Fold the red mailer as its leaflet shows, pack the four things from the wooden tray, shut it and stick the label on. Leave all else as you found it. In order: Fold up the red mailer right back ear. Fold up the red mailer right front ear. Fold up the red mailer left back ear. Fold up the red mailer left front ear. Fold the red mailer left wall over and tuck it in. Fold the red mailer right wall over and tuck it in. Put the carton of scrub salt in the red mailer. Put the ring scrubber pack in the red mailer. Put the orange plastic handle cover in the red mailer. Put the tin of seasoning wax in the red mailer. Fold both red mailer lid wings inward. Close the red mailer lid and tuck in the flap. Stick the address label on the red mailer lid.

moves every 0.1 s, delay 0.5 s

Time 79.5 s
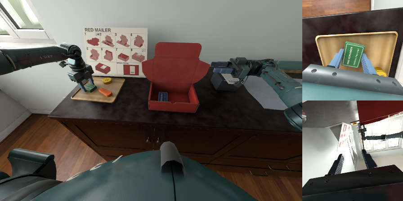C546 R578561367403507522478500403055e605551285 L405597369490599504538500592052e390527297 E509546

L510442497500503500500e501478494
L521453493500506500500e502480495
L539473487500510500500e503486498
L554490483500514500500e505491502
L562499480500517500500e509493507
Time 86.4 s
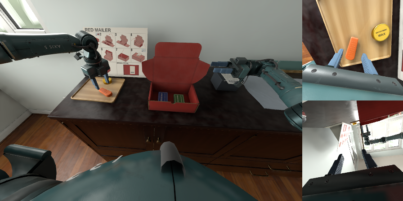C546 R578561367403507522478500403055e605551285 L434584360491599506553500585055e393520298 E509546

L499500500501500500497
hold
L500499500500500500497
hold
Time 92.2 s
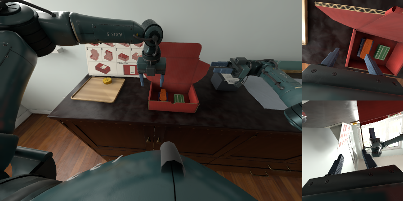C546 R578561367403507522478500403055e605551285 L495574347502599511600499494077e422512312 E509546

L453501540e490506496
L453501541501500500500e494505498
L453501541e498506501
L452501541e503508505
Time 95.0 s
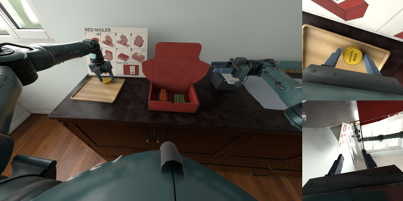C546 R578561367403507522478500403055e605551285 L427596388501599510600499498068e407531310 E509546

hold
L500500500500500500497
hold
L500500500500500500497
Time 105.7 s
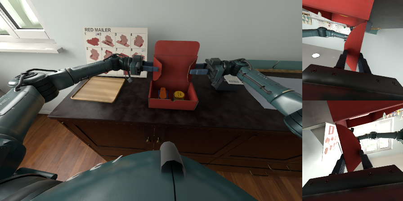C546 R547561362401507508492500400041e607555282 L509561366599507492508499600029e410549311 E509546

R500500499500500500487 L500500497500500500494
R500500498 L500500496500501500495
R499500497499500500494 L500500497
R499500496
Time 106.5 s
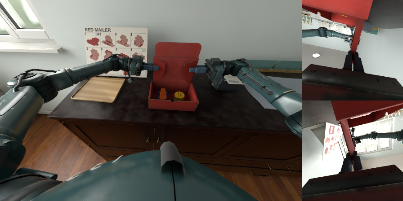C546 R547561361401507509491500400007e607555281 L509561365599507491510499600006e410549311 E509546

hold
R500500500500500500506 L499500502500498500510
R500500501500500500518 L499500503500499500519
L499500503
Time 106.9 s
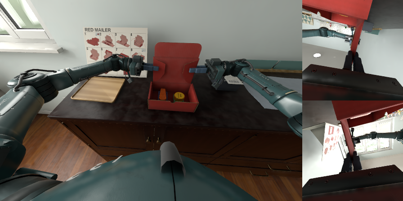C546 R547561361401507509491500400006e608556281 L509561364599506490510499599006e410549311 E509546

R500500502499500500517 L500500503500500500520
R500500502 L500500502
R501500502500500500516 L499500501500500500516
R507500499 L493500500
R514500497500501500511 L486500500500500500510
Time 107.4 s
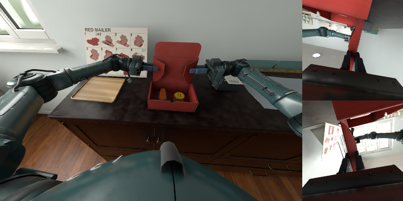C546 R547561361401507509491500400023e608556281 L509561365599506490510499600022e410549311 E509546

R523500495 L477500500
R526497496500500499500 L473498502500500501500
R521481501498500493500e505477503 L480488509499500505500
R510463506496499485500 L493476516498500508500
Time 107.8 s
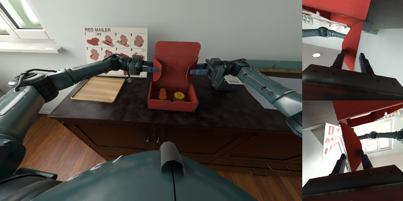C546 R547561361401507509491500400049e608555281 L508561366599506490510499600050e410549311 E509546

R502452507496499480500 L501469520499500510500
R498454506496500478500 L503469521499500511497
R495454503496500477500 L504469521500500511497
R491456500497499477500 L507470520500501511500
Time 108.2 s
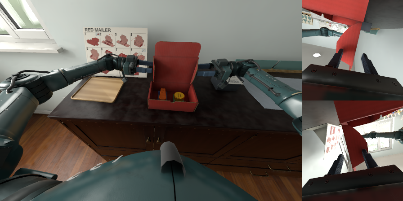C546 R556560360401509509491499400056e611552280 L499561367599508491509499600056e405547309 E509546

R481470500498499481500 L512473518500500509500
R470488502499500488474 L518476514501500507500
R460507504500500494500 L526483506501500505500
R458515504500500498460 L531488499
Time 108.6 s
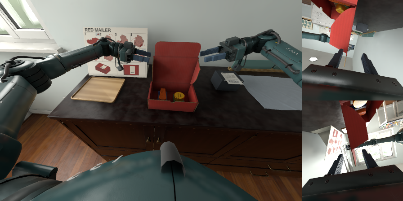C546 R557542362407536507491496401056e606532285 L499548375597522490509502600053e414536314 E509546

R471513502500500500460 L522495497e511492501
R488505501500500501465 Le503495500
R499500500 L500500500
hold
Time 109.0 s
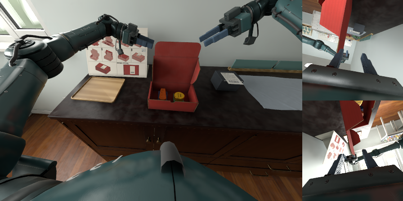C546 R548531363418557505490495401048e599522289 L505537382594533490510503599053e428527318 E509546

hold
hold
hold
hold
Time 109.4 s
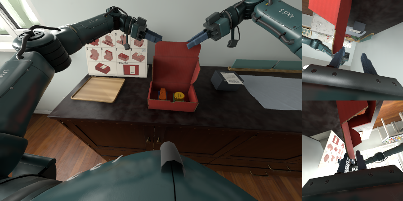C546 R538535364418557505490495401012e598524290 L512535381593534490510503599053e431525318 E509546

hold
R502500500
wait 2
R500500499
hold
R500500499502500500500 L500500499
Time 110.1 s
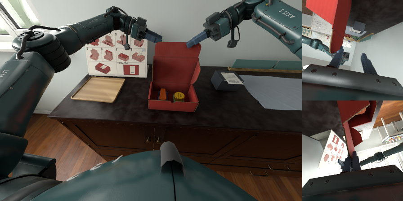C546 R538535364418557505490495401002e598524290 L512535381593534490510503599053e431525318 E509546

R500501494512500499500e520500487 L499499492
R499502489523500498500 L498499485
R499504488529500497500 L498501484499500500500
R499506492530500497500 L499503488498500500500
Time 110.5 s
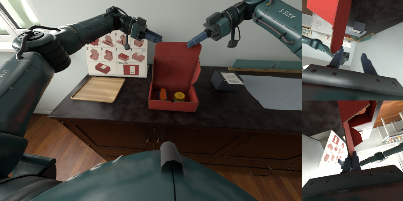C546 R538535364418557505490496401002e598524290 L512535381593534490510503599053e431525318 E509546

R500508495528500497500 L500506493496500500500
R500510495527500497500 L499507494496500501500
R500513495527500497500 L500508493496500501500
R500515496527499497500 L500509494496500500500
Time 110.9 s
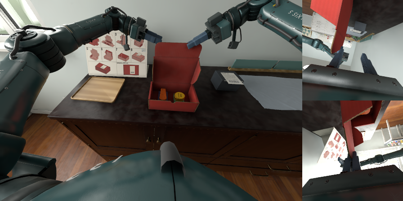C546 R538535361419557515490512401002e606525284 L511535378593534490510503600053e426525317 E509546

R500517496527499497500 L499511494497500500500
R500518496528499497500e514518481 L499512495497500500500
R500520496528499497500 L500512493
R500521497528499497500 L500512493499500500493
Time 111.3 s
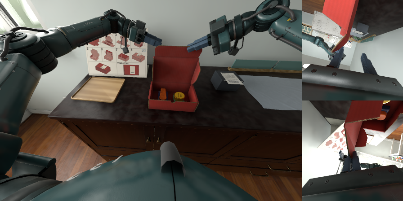C546 R538537358421550537491550414002e617529275 L511537374593534489509507599053e422525316 E509546

R500522499528500497500 L500513493
R499522500528499496500 L500514495
R499521501526499496500 L500515497
R499520502524500497500 L499516500
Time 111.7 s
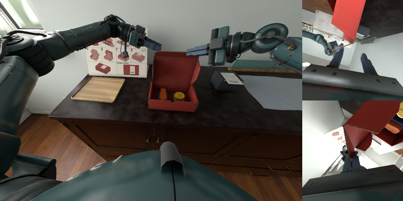C546 R538541356423531556494584447002e625538264 L511541370593534487509512599053e418528315 E509546

R500515502518500498512 L499515499502501501488
R500508502508500498500 L499512495
R500501501 L498510495503500502500
hold
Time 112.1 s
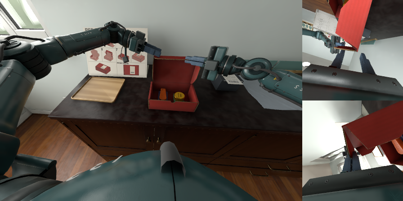C546 R537547354424506565498599488002e625555260 L511545368594533487509512599046e415530314 E509546

R505499492 L499506499
R514502479
R524501473497501501503
R532498476493500501500 L499507501
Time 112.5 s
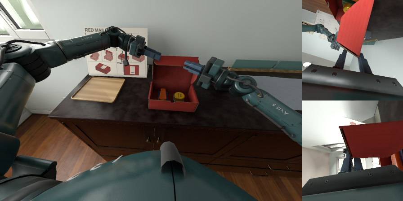C546 R537551354424494564501599511015e621568258 L510548366594533487510511599034e413531313 E509546

R536495483489500501505e518477470
R538495487486500501500
R530494491489500501500
R515497496
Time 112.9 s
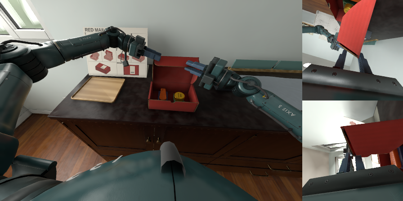C546 R539551350424495565501600510015e623568254 L511548365594533487510510599035e413531313 E509546

R503501500498499500500
hold
R500500501500500500500
hold
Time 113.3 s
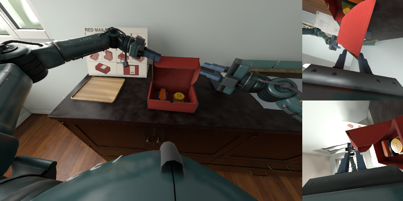C546 R556548341424504565500600494020e631558239 L510549365593533487510510599034e412531313 E509546

R502501501498501502510 L499504499500500501503
R512503503485504513500 L498507489499501501500
R525505505471508525500 L498512477499502501500
R532506507464511532500 L497516472503502500500
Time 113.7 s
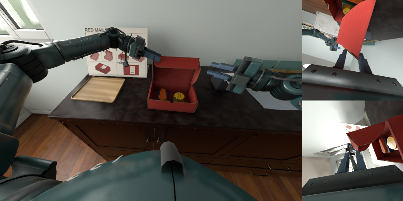C546 R558548341424505565499600491020e631557238 L510549365593533487510510599034e413531313 E509546

R533507507463511533500 L497518472509501500500
R532507507463511533500e502491493 L497517476514500499500e478504487
R533507506463511533500e504482491 L497517479517500499500e479504488
R532508506463511533500e504479492 L497517482518500499500e482507488
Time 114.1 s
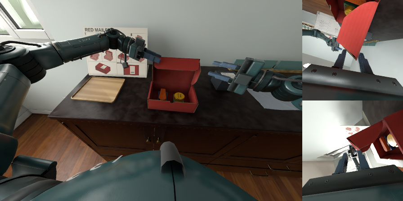C546 R563549342427506568481594472030e632555236 L510551360593533486511511599038e409532312 E509546

R533506506463511534500e502487495 L498517484519501499500e484509489
R532509506463510535500e501492498 L498517485519501498500e485510490
R533510506464510535500e501492499 L498518487519500498500e487511490
R534510506466510536500 L498518489518500498500
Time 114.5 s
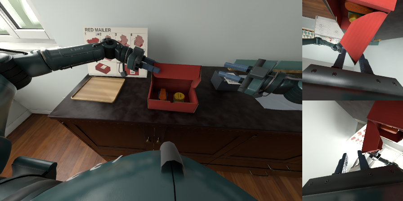C546 R576552344434511575438549439030e634549231 L509556350594533491512493599039e400534306 E509546

R534511505467511538500 L498519490518500499500
R534512506468511539500 L499519492519500499500
R534511506469510539500 L499520492519499498500
R535512506469510539500 L499520493519499498500
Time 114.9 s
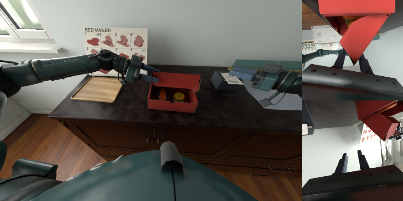C546 R588555346438518577421489439030e635546230 L508561344595532499512470595038e395537303 E509546

R535512506469511540500 L499519495518500498500
R534512506468511540500 L499513498511500499500
R532511505471510537500 L499506500504500500500
R521507503481506523500
